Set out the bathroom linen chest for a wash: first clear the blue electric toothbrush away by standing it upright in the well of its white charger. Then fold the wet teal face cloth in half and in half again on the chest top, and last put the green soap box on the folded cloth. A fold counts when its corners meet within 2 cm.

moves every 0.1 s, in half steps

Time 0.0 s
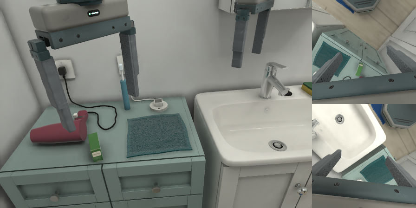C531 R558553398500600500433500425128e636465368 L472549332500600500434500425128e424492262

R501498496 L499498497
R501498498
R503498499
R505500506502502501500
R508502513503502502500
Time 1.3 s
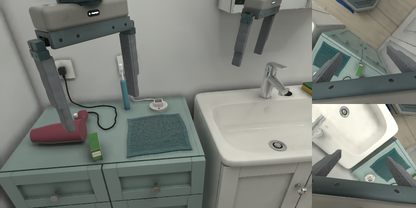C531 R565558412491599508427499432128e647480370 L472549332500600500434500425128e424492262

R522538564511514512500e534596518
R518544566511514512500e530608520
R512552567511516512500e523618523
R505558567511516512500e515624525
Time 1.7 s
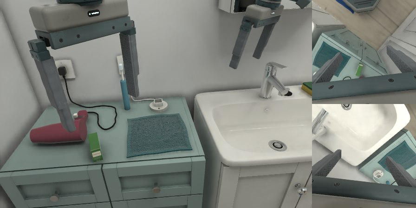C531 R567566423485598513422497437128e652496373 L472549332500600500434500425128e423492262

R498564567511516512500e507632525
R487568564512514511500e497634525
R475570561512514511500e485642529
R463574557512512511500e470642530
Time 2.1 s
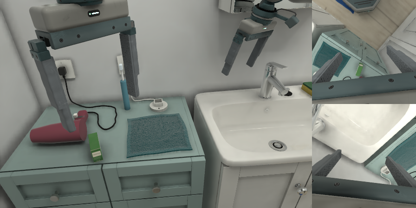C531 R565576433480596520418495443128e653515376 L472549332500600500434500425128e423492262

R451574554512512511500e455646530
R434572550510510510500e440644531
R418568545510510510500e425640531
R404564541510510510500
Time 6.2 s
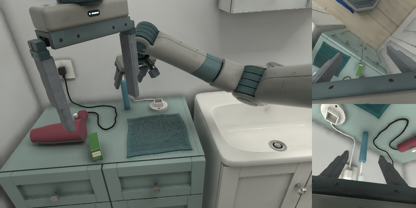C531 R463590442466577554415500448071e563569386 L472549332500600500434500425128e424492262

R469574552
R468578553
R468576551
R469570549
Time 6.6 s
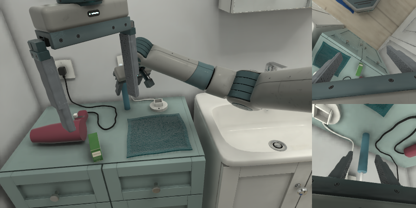C531 R458602451466577554415500448064e559571384 L472549332500600500434500425128e424492262

R472558541
R480546532
R486528520
hold
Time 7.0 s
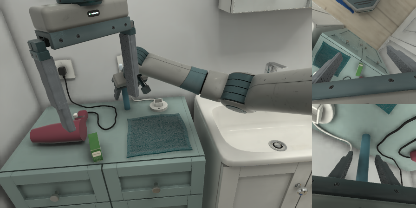C531 R455610456466577555415500448064e554572382 L472549332500600500434500425128e424492262

hold
R501498498500500500460
R501496498500500500460
R501496498500500500460
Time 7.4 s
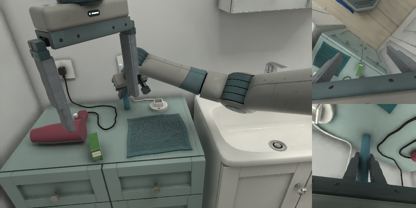C531 R455610456466577555415500448026e553572382 L472549332500600500434500425128e424492262

R499496497500500500490
R499496497500500500490
R501496496500500500490
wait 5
R501472498
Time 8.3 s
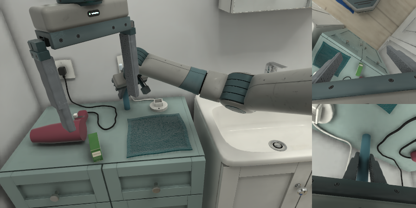C531 R455610456466577554415500448026e553571382 L472549332500600500434500425128e424492262

R507446497
R530418499
R561408496
R599428497
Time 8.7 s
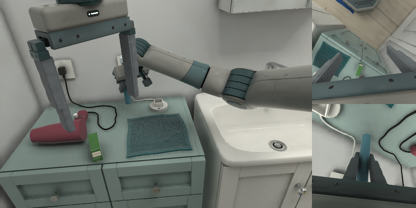C531 R458601456466577555415500448026e556569384 L471549332500600500434500425128e424492262

R626458497
R643486496
R645500498
R620508495e614508508
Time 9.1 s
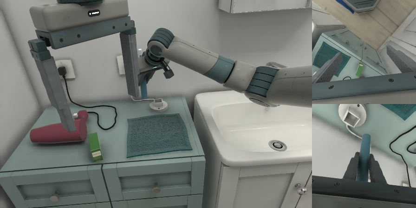C531 R478596457466576555415499448026e575571387 L472549332500600500434500425128e424492262

R588514495
R552512495
hold
hold
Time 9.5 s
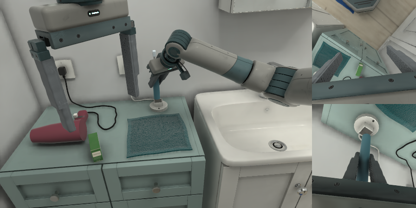C531 R489598456466577555415499447026e587572388 L472549332500600500434500425128e424492262

hold
hold
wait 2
R501498498
R502504497
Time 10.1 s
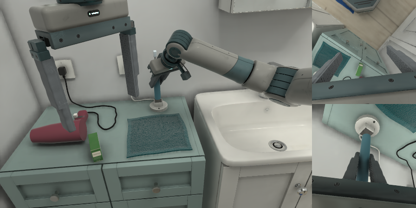C531 R490598456466577554415500448026e587572388 L472549332500600500434500425128e424492262

R502508497
R502512497
R502512497
R502512497
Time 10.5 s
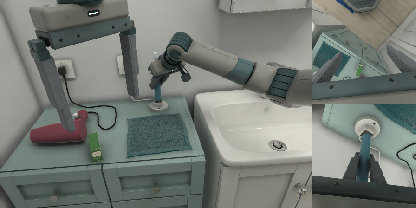C531 R490600456466577554415500448026e588572387 L472549332500600500434500425128e424492262

R501512496
R501512496
R499512497
R499512497
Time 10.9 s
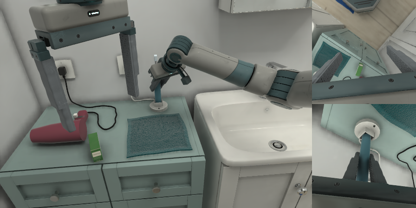C531 R490603456466577555415500448026e588573387 L472549332500600500434500425128e424492262

R501512498
R502512497
R502512497
R501512496
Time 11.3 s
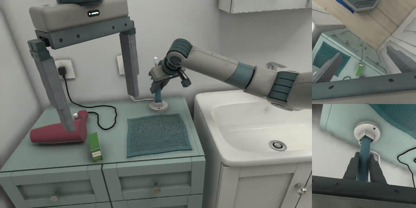C531 R490605456466577554415500448026e588574386 L472549332500600500434500425128e424492262

R499510497
R499506497
hold
R499498497
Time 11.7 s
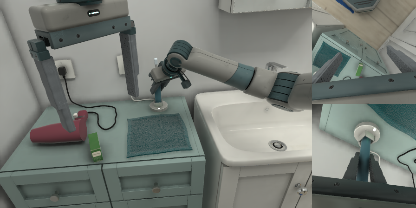C531 R490606456466576555415500448026e588575386 L472549331500600500434500425128e424492262

hold
hold
hold
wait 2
R499498497500500500530
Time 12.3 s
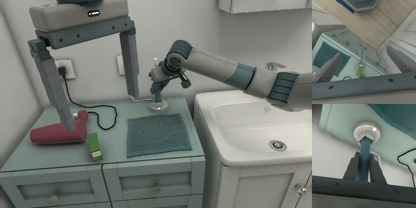C531 R490606456466577555415500448026e588575386 L472549332500600500434500425128e424492262

hold
hold
hold
R506486492
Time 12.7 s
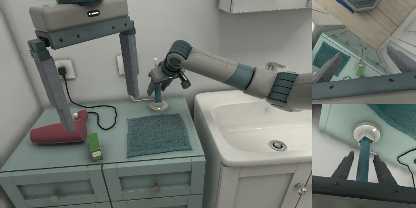C531 R490606456466577555415500448056e588575386 L472549332500600500434500425128e424492262

R512470479
R526450459498502499500
R541434433494504498500
R549440415485508497500
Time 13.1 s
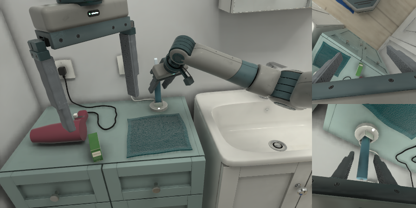C531 R493601452467577554414500448056e591574387 L472549332500600500434500425128e424492262

R553468408475514495500
R552500407464520492500
R549526410458522491500
R546538412455524491500
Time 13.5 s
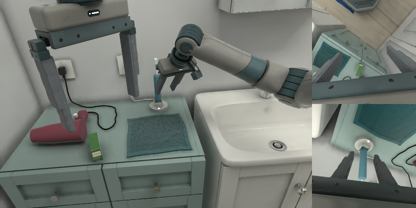C531 R501598438473585544410495456056e594573387 L472549332500600500434500425128e424492262

R546544412454524490500
R544544414454524490500e498508496
R544542414454524490500e509490504
R544542414455524491500e524474511
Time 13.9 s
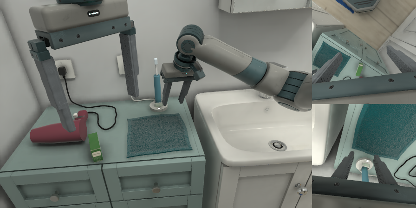C531 R508605425482595525405490470056e594574386 L472549332500600500434500425128e424492262

R543540413455524491500e531466514
R541538419458522491500e531464514
R535530432464518492500e527466514
R526522448473514494500e522472510
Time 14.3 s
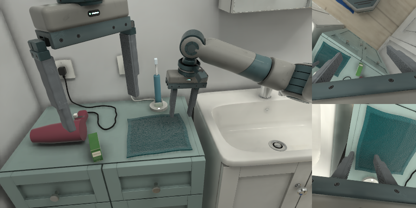C531 R514611413488599505402489484056e600569388 L472549332500600500434500425128e424492262

hold
hold
hold
hold
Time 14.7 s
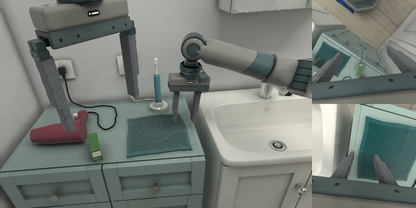C531 R516613409490599499401490488056e602567389 L472549332500600500434500425128e424492262

hold
R501528498500500500474
R501556498
R502572497
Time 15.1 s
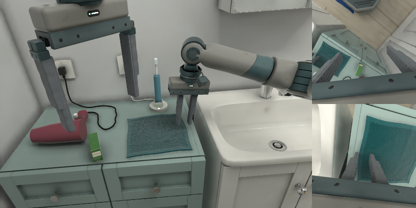C531 R516618409490600499401490489030e602568388 L472549332500600500434500425128e424492262

R502564497
R501542496
R499522497
hold
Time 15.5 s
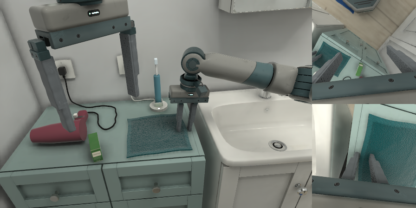C531 R516624409490600499401490488030e603571387 L472549331500600500434500425128e424492262

R499506497
R499506497499500502500
hold
hold
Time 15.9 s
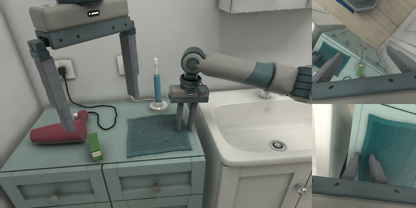C531 R516624409490599498401490489030e603571387 L472549331500600500434500425128e424492262

R495506497502500501490
R491504496502500501490
R483504496502500501490
R479504495499500502490
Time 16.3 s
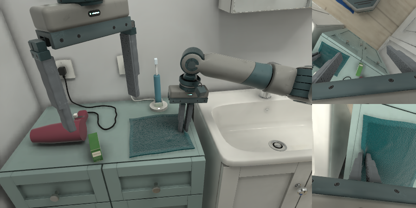C531 R515624409490599499401490489011e602571387 L472549332500600500434500425128e424492262

R482502495500500500495
R485502494500500500495
R489504495500500500495
R493502495
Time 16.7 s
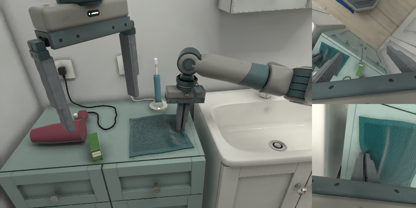C531 R512624409490599499401489489005e600572387 L472549332500600500434500425128e424492262

R492492494
R486482495
R470466494
R454456493502502501490
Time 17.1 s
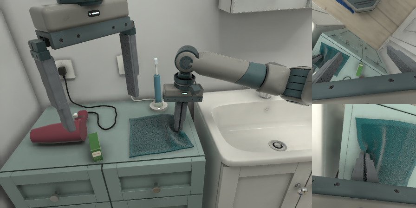C531 R510621409489599498401489489004e598572387 L472549332500600500434500425128e424492262

R437454489
R426460488
R417468487
R413474489
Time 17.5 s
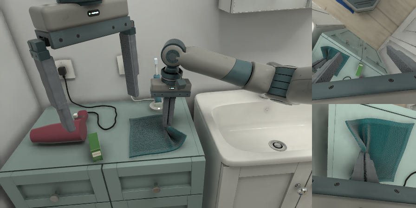C531 R498616407489599499401489489004e587571388 L472549332500600500434500425128e424492262

R425480490
R441484491
R463488494
hold
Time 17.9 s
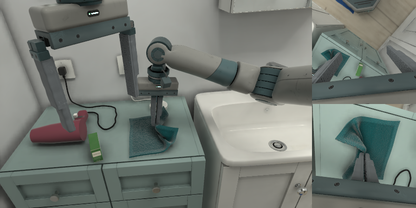C531 R489614406489599499401489489004e576570388 L472549332500600500434500425128e424492262

hold
R498498496
hold
hold
hold
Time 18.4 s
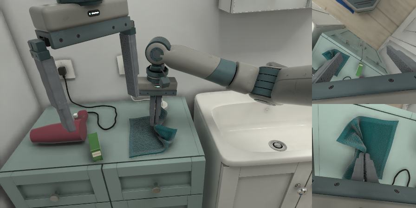C531 R489614406489599499401489489004e575570388 L472549332500600500434500425128e424492262

R483494496
R465492495
R439494494498498499500
R421498494
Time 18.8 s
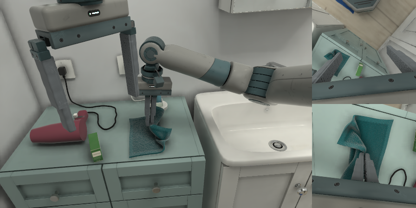C531 R483613406489599498401489489004e571570387 L472549332500600500434500425128e424492262

R416514491
R424528491
R442536492
R463534494502500501534
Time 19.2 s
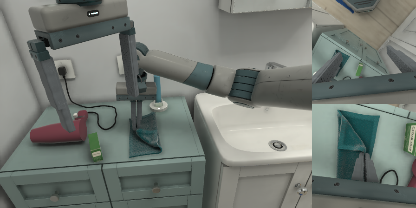C531 R472618405490599498401490489005e559570385 L472549332500600500434500425128e424492262

R481522496
hold
hold
R498494496502500501508
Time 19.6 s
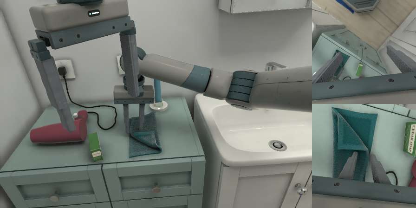C531 R470620405490599498401489489046e557571383 L472549332500600500434500425128e424492262

R495474497
R493448495500498500508
R494424491501490498500e481460514
R496414485502478497500e484444520
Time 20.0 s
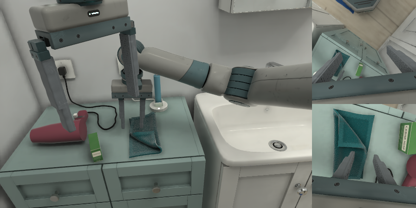C531 R469613404490599498402489486054e556568384 L472549332500600500434500425128e424492262

R502428480504466498500e491448520
R507448476505456496500e500450522
R511470474505452496500e506458519
R514484473503450495503e509466516
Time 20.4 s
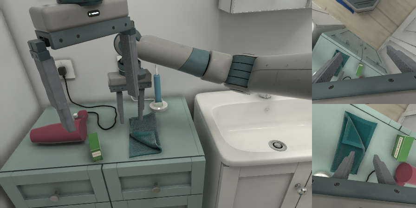C531 R470605401492600499407492464054e556560388 L472549332500600500434500425128e424492262

R514490473503448495500
R515494471503448495500
R515496471505448496500
R515498471505448496500
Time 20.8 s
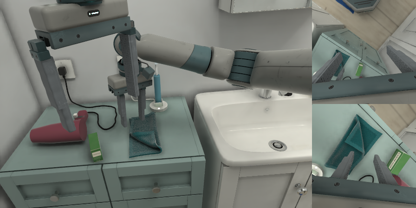C531 R472604397494600499420495440057e558557389 L472549332500600500434500425128e424492262

R515500471505448496500e504490505
R515500471503448495500e508476510
R515502471503448495500e508474510
R513502470503448495500
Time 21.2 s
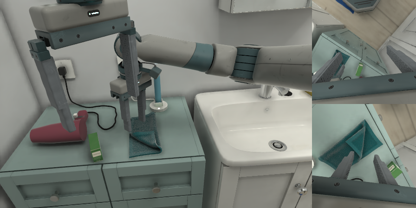C531 R474605393496600500440498420057e559555391 L472549332500600500434500425128e424492262

R513506470505448496500
R513508470505448496500
R512510469504448498500
R512510469503450495500
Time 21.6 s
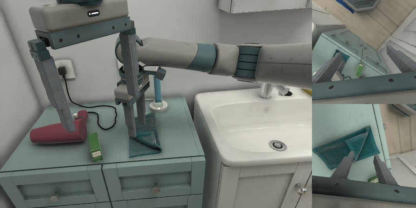C531 R476606389498600502465501406057e561554391 L472549332500600500434500425128e424492262

R513512467503448495500
R513512467505448496500
R511512466505448496500
R513514467505450496500
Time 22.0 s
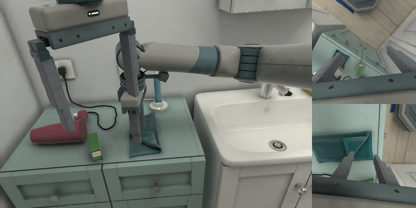C531 R478608385499600504492504400057e561554391 L472549332500600500434500425128e424492262

R509512472502456497500
R508510478502466497500
R506506485501478498500
hold
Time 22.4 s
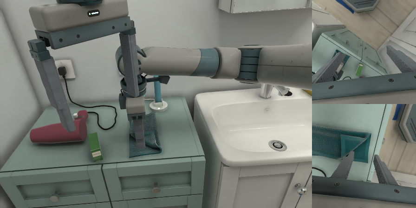C531 R479610382500600505510505401057e562555391 L472549332500600500434500425128e424492262

R502498494
hold
hold
R508498517500498500492
R514502539497498501478
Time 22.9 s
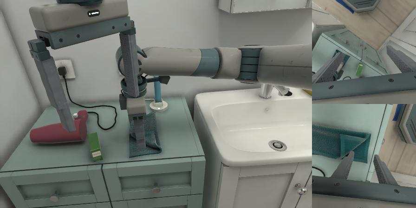C531 R479610382500600505512505401057e562555391 L472549332500600500434500425128e424492262

R526506571496496499500
R534510589493496500493
R535520590494494498500
R530530576496496499500
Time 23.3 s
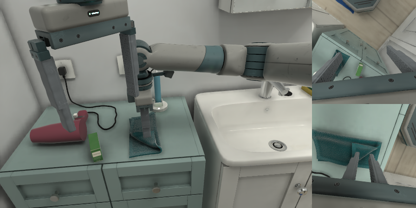C531 R483612394500600501514501401028e568554393 L472549332500600500434500425128e424492262

R520538548497496501500
R510540524
R504536508
R502530501502500501490
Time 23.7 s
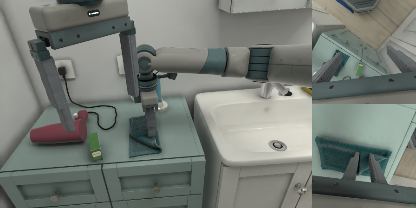C531 R486618400500600500515500401028e571556393 L472549332500600500434500425128e424492262

R499520497
R500510493500500500490
hold
R501498491500500500495
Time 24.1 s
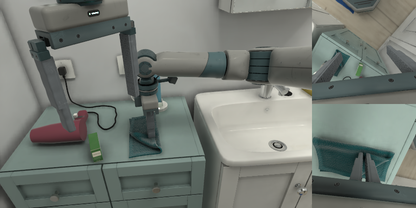C531 R486621400500600500515500401008e571557393 L472549332500600500434500425128e424492262

hold
R503498492
R502498494
hold
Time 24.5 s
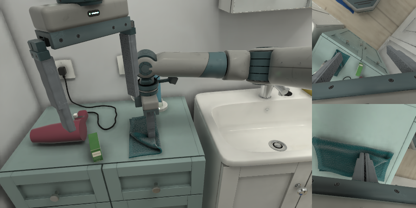C531 R486621399499600500515500401002e571557393 L472549332500600500434500425128e424492262

hold
R499498497
Re492494502
hold
hold
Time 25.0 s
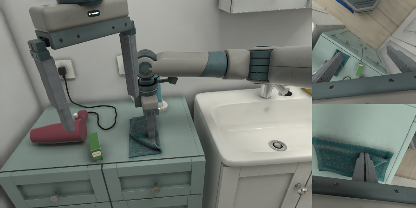C531 R486621399500600500515500401002e571556393 L472549332500600500434500425128e424492262

hold
hold
R494490491500508500500
R489480485500516500500
R479470474500528500500
